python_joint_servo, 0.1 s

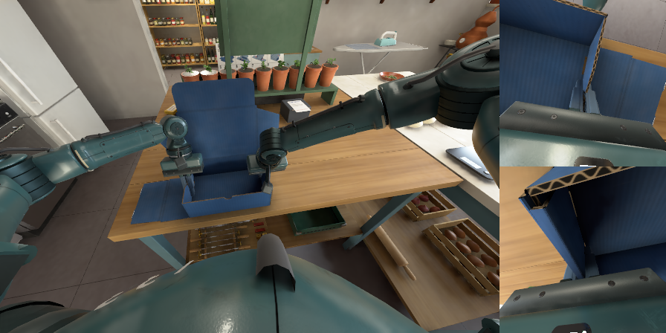R joints 107 7 -127 96 77 -49 80, 499 4 37, 39 9 -92, -27 96 -2, 9. L joints 67 49 -77 94 94 -98 60, 407 233 24, -35 -11 -93, -27 96 -1, 3. Torso joints 423. Base. Head 6 46. Camera 108 7 472, 69 7 -72, 10 -99 0
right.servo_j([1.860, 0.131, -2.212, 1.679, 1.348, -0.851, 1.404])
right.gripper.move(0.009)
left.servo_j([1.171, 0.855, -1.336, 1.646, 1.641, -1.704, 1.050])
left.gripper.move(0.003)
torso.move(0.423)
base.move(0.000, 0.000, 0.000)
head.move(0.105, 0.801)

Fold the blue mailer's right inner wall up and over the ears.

right.servo_j([1.857, 0.119, -2.212, 1.667, 1.355, -0.861, 1.403])
right.gripper.move(0.000)
left.servo_j([1.164, 0.849, -1.343, 1.628, 1.642, -1.707, 1.049])
left.gripper.move(0.013)
